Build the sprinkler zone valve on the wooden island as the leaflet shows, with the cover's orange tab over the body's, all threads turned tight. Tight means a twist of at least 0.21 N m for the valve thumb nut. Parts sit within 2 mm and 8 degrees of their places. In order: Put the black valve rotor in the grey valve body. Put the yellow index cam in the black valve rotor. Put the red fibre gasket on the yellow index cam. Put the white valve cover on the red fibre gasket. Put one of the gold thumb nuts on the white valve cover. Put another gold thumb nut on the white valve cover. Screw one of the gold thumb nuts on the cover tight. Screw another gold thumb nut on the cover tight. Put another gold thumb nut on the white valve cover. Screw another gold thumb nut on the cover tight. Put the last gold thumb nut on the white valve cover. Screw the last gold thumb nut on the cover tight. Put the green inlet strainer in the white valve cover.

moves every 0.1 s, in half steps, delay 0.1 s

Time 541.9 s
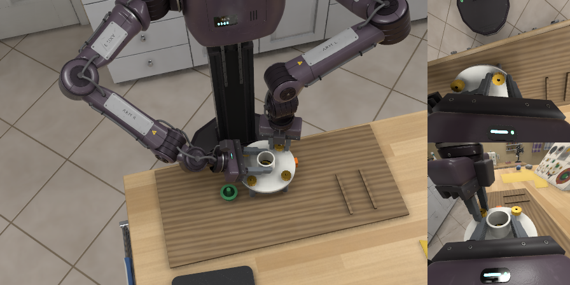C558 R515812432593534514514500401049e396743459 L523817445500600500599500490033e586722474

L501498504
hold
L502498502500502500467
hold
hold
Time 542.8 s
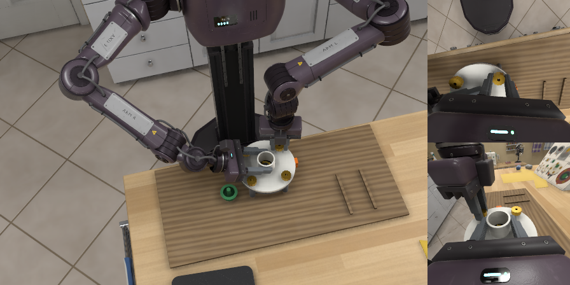C558 R515812432593534514514500401049e396743459 L523816445500600500600500493025e586723474

L503500504498548500500e496488501
L501500504500592500500
L501500504500612500500e490476499
L503500504500616500500
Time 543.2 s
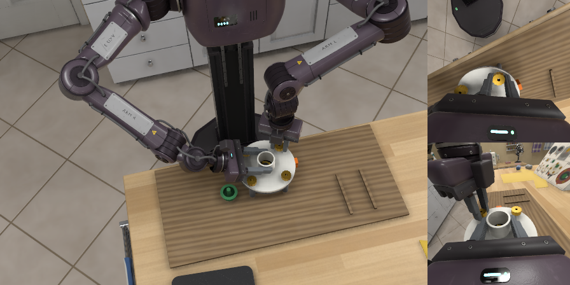C558 R515812432593534513514500401049e396743459 L523816445500600500586500448025e585719475

L503500504500616500500
L503500504500616500500e486474500
L503500504500614500500
L503500504500614500500
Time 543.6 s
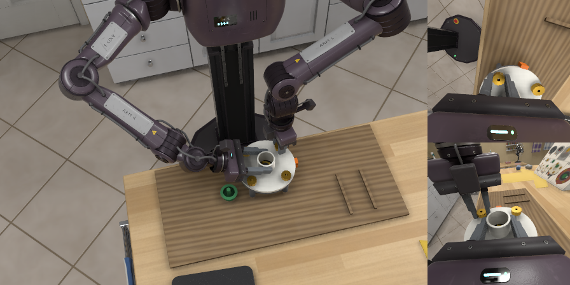C558 R515812432593534513514500401049e396743459 L523816445500600500524500403025e583715475

L503500504500616500500e482472501
L502500502500616500500
L502500502498614500500e480472503
L502500502498614500500
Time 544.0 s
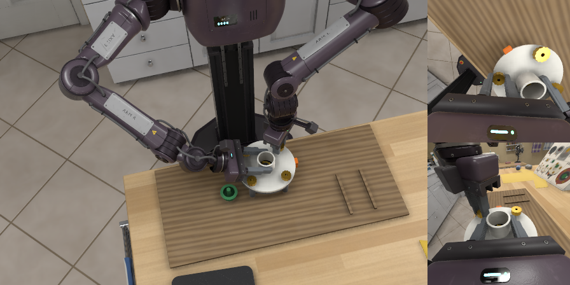C558 R515812432593534513514500401049e396743459 L523816445500600501440501420025e580709475

L500500502498616500500
L500500502498616500500e476474503
L500500502498614500500e486486502
L500500502498614500500e496498499
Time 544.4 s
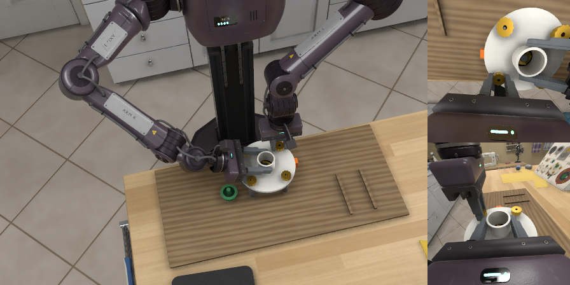C558 R515812432593534513514500401049e396743459 L523816445500600500400500508025e575702477

L500500502500616500500e500502498
L500500502500616500500e500504498
L500500502500616500500e498500498
L501500504500610500500e502506498
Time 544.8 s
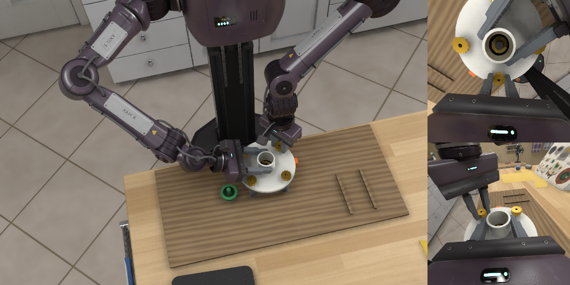C558 R515812432593534513514500401049e396743460 L523816445500600500433500575025e575702477

L501500504500570500500
L501500504500526502500
hold
L501500504500504500500
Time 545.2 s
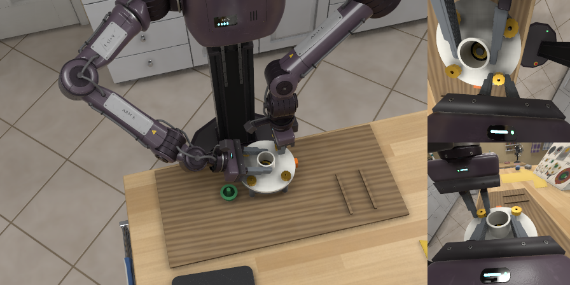C558 R515812432593534513513500401049e396743460 L523817445500600500478500598025e575702477

L499500504500508500500
L499500504500534500500
L499500504500562500500e497502496
L499500504500574500500e501508496
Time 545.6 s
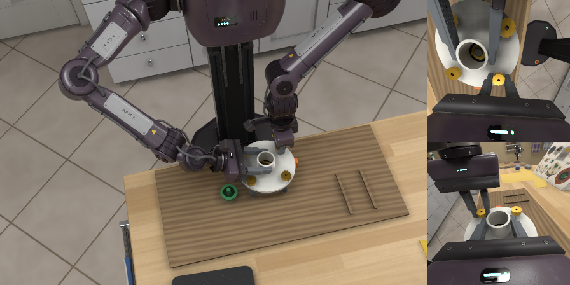C558 R515812432593534513513500401049e396743460 L523817445500600500489500599026e575701477

L501500504500572500500
L503500504500546500500
L503500504
hold
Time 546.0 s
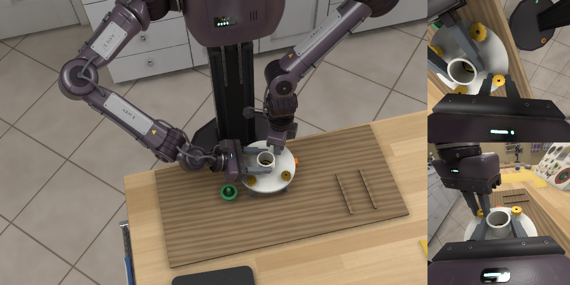C558 R515812432593534513513500401049e396743460 L523817445500600500534500594027e574701477

hold
R502498502498498500527 L501500504500502500510
L501500504500502500506
hold
hold
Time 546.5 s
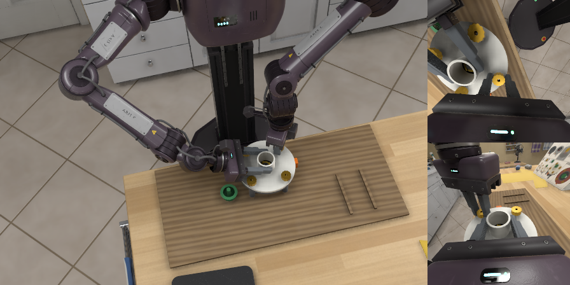C558 R515812432593534513514500401049e396743460 L523817445500600500535500594035e574701477

hold
R501500504500498500500
hold
hold
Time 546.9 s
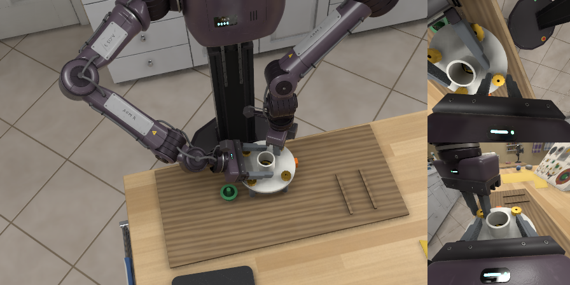C558 R515812432593534514515500401076e396743459 L523817445500600500535500594033e574701477

R496494503 L502490502
R488484502 L502476502
R475468498499508504460 L501460504
R462454491498520512460 L501444504
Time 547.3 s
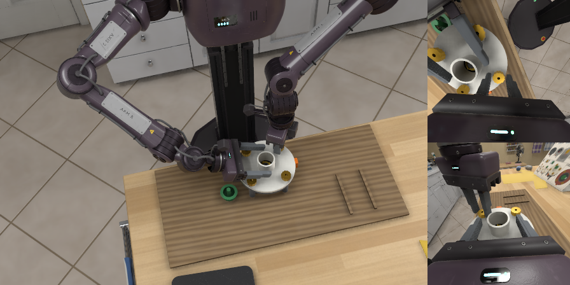C558 R512809431593535511512500401076e392741462 L523812445500600500536500593033e575698479

R455450484499534518460 L506438501501486504540
R453458481501546524500 L516446500503462510540
R452474479504552530500e466466541 L528462496504446516540
R452492477507554531500 L537478491501438518540
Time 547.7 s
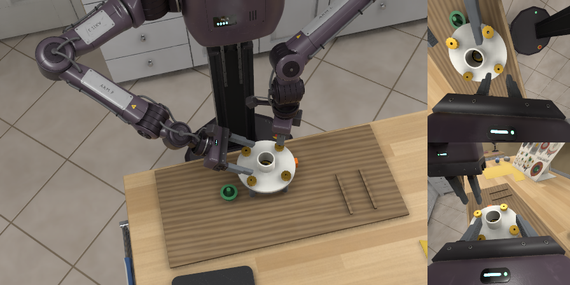C558 R502800428586549486484500401076e383735470 L525801445495600501517500599034e581695483

R452510477510554529500 L541488488499436518535
R455528480514554528463 L537492489499438518500
R458544486516554528500 L533494489494438517500e556522536
R462554489518554526500 L533496489492438515500
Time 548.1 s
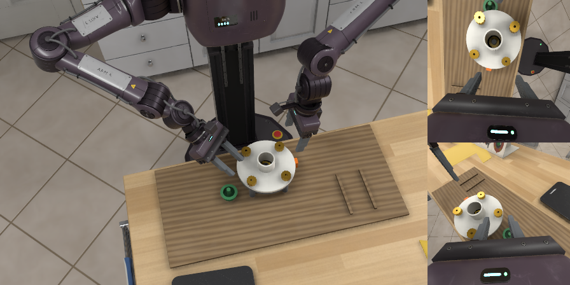C558 R491804423562568460445501416037e380731474 L533799442482598494468500595077e596701492

R470560490519550521500 L533496489490438516500
R478566491517544518500 L532494487490438516500
R487560492512530512500 L534494487488438514500
R497544492507512505500 L536494487485436510500e531520534
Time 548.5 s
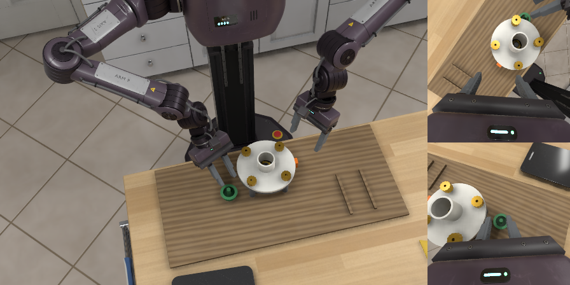C558 R485818420535581453420500441032e390730464 L541798439477594476427500569077e608706501

R502524498 L538492486483436509500e520512527
R498510502 L540492486483438507500e515508520
L545492487482438505500e508506511
L549494487484440504500e502504502
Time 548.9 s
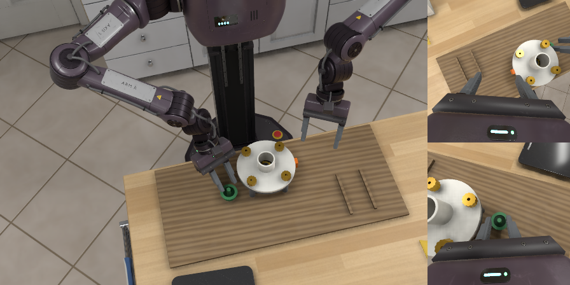C558 R485822419533582453418500443032e394732461 L550797435488589456404500526077e614710508

L547494487486450502500e497500494
L537496491490464499500e497504490
L521496495494480499500e501510494
L508496499
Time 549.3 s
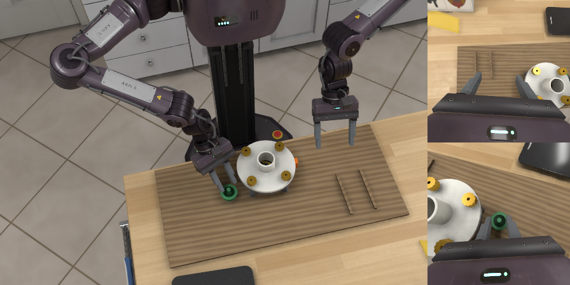C558 R485823419533582453418500443032e394732461 L559796432504584446400500493077e614710509

L503498504500498500500
hold
hold
hold
hold
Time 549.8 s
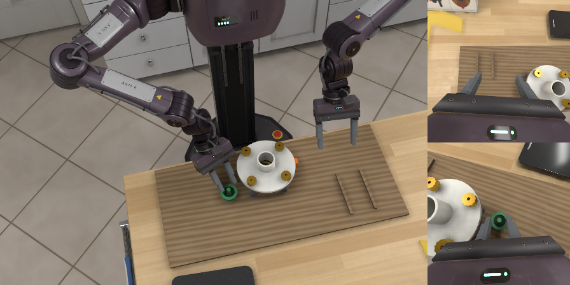C558 R485822419533582453418500443032e394732461 L560796432505584446400500491077e614711509

R502498502 L496498501
hold
hold
hold
R502506498
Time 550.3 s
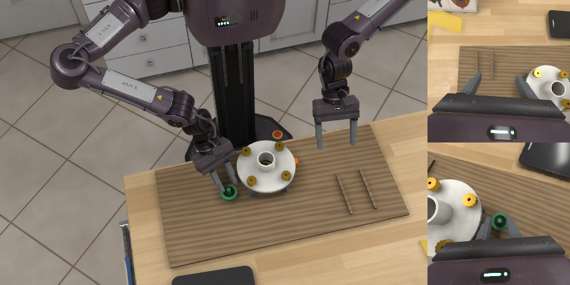C558 R485822419533582453418500443032e394732460 L559795432505584446400500491077e614711508

R503512495500502500500
R503518495
R504522497e513508490
R502522500e513506494
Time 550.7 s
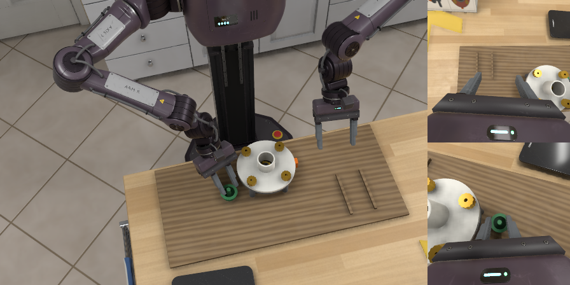C558 R486826418532582453418500443032e395733459 L559795432505584446400500491077e614711508

R500516502e507506493
hold
R498500502
hold
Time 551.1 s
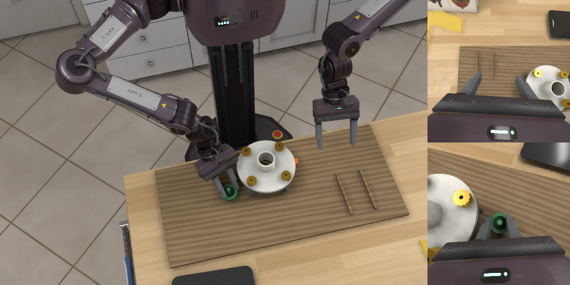C558 R486829418532582453418500443032e397734458 L559795432505584446400500491077e614711508

R498498502498500500468
hold
R500500502500500500500
hold
hold
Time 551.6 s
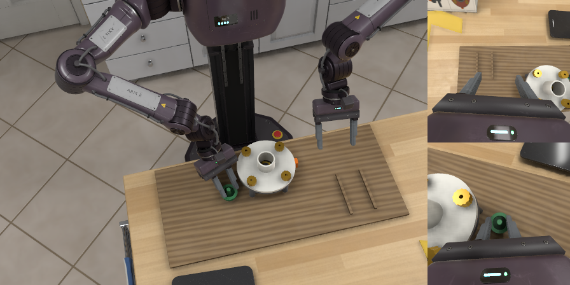C558 R486829418532582453418500443027e397734458 L559795432505584446400500491077e614711508

hold
hold
hold
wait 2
R496486501
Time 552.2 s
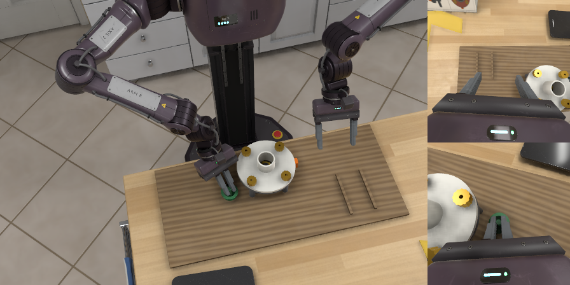C558 R486829418532582453418500443010e397734458 L559795432505584446400500491077e614711508

R492470499
R490448497
R490428499
R494412499
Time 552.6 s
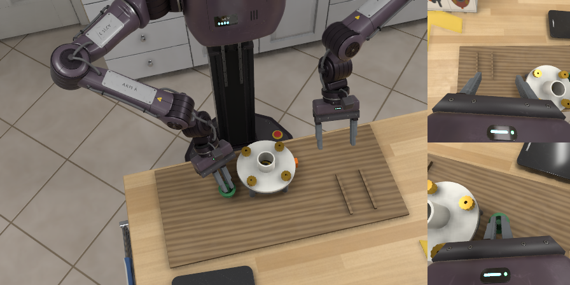C558 R485821417532582453418500443010e394732460 L559795432505584446400500491077e614711508

R500404502e494456511
R511404508e508450503
R526410514
R554430524
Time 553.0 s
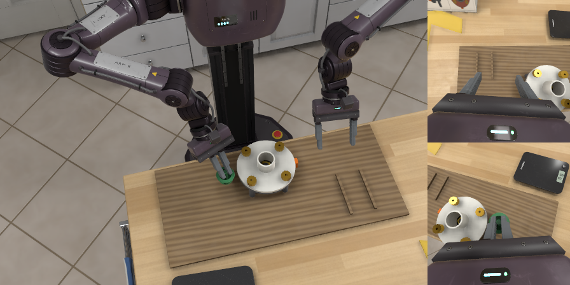C558 R486800418533582453418500443010e392722463 L559795432505584446400500491077e614711508

R576454535
R587478542
R589496542e597478458
R580512539e594490464
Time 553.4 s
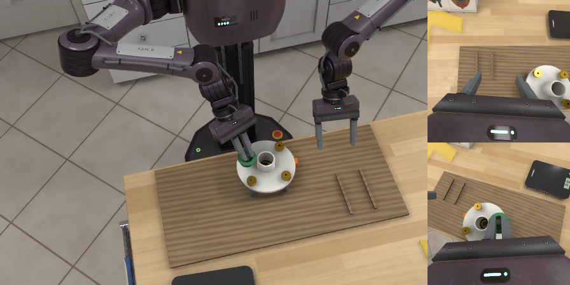C558 R503792425532582453418500443010e406715456 L559795432505584446400500491077e614711508

R563524533e579506472
R533530519e544514483
R507526507e519512493 L496498503
R496516503e504510497
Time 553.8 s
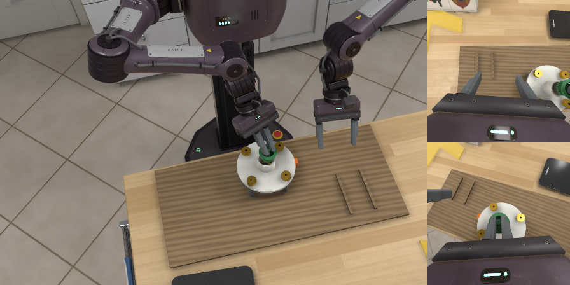C558 R514798430532582453417499444010e424715450 L560796432505584446400500491077e614711508

hold
hold
hold
hold
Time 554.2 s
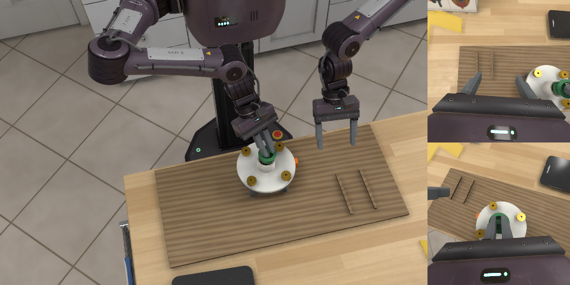C558 R514798430532582453418500443010e423715450 L560796432505584446400500491077e614711508

R498498502
hold
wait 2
R494502503
R490508503
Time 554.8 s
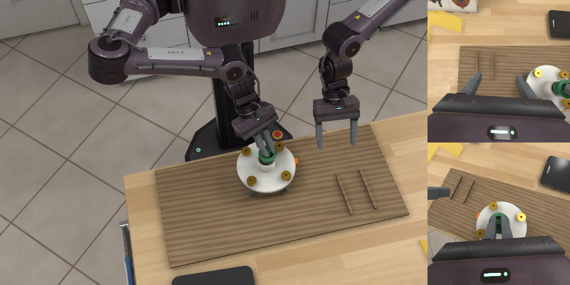C558 R514798430532582453418500443010e423715450 L560796432505584446400500491077e614711508

R490512503
R494514503
R498518502
R498520502
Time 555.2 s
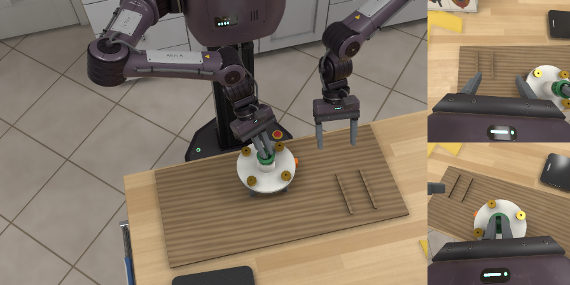C558 R513802430532582453418500443010e423717449 L560796432505584446400500491077e614711508

R498518502
R498514502
R498508502
hold
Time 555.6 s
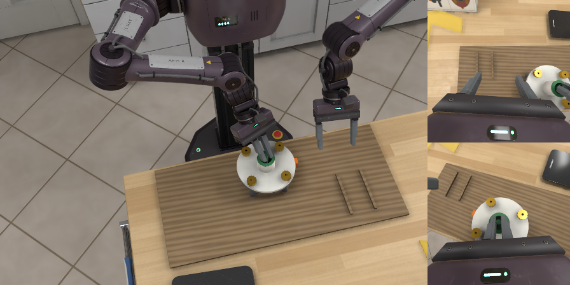C558 R513806430532582453418500443010e423719449 L560796432505584446400500491077e614711508

hold
R498500502500500500520
hold
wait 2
R498498502
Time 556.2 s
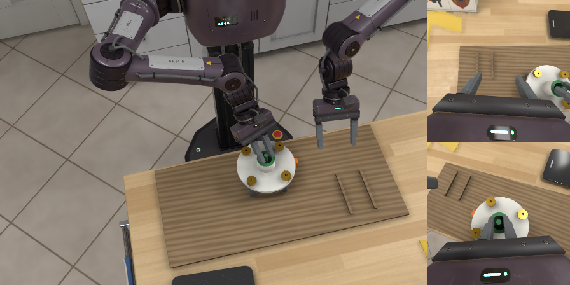C558 R513806430532582453418500443030e423719449 L560796432505584446400500491077e614711508

hold
R498498502
R498486502
R496470503500500500540
R486450500500502500540
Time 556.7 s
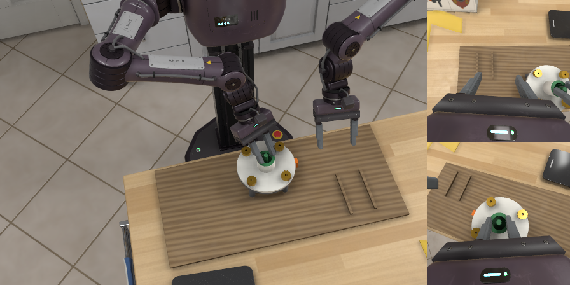C558 R513804430532582453418500443030e423718449 L560796432505584446400500491077e614711508

R473434496502506500540
R448440487502512502540
R422456481500518502529e441478527
R408478477500520500500e430488532
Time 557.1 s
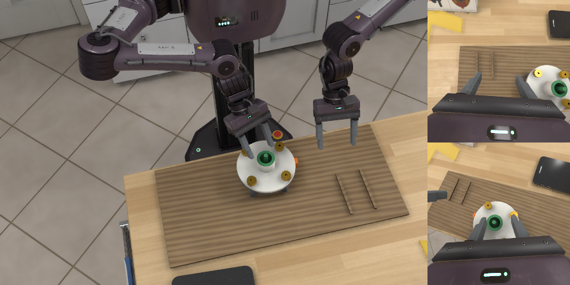C558 R507793429529583452415500447062e416713452 L560796432505584446400500491077e614711508

R401494476502522500500e426506533
R401500474502522502500e428518533
R403502476502520502500e433518538
R410512479502518502500e439518539
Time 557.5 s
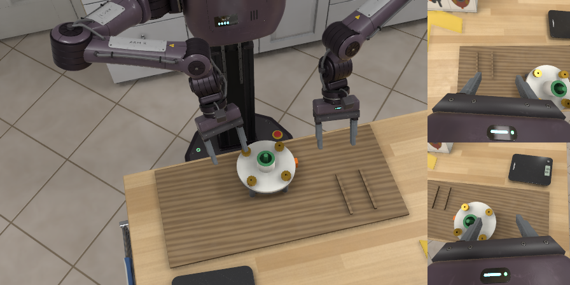C558 R486790423521583449408500462076e400713460 L559795432505584446400500491077e614711508

R423520483500514502500
R448522487500510500500
R471520494
R488510498
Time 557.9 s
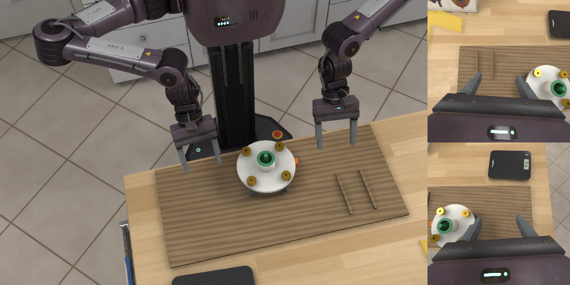C558 R469794419515584448404500472076e388718468 L559795432505584446400500491077e614711508

hold
hold
hold
hold
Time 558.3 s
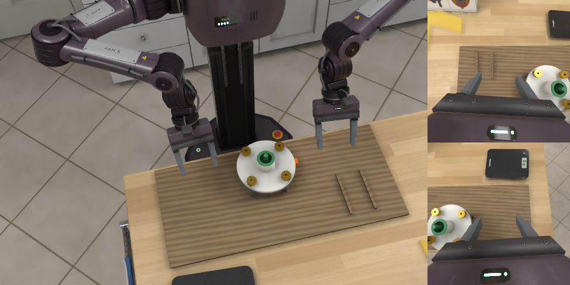C558 R468795418515584448404500473076e387719469 L559796432505584446400500491077e614711508

hold
hold
hold
hold
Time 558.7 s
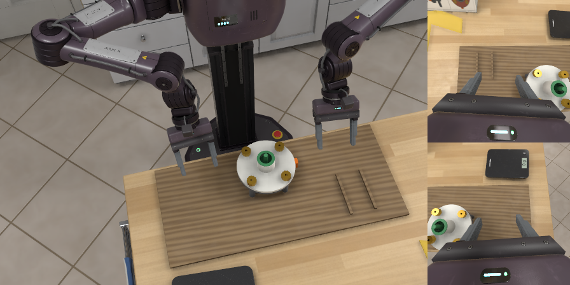C558 R468795418515584448404500473076e387719469 L559796432505584446400500491077e614711508

hold
hold
hold
hold
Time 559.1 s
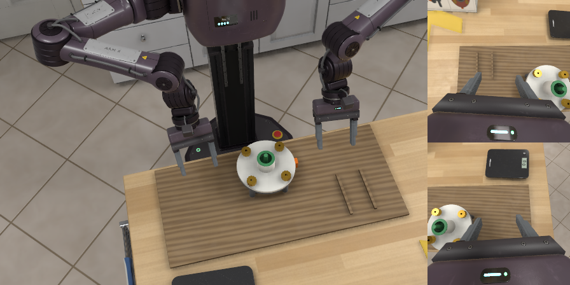C558 R468795418515584448404500473076e387719469 L559796432505584446400500491077e614711508

done
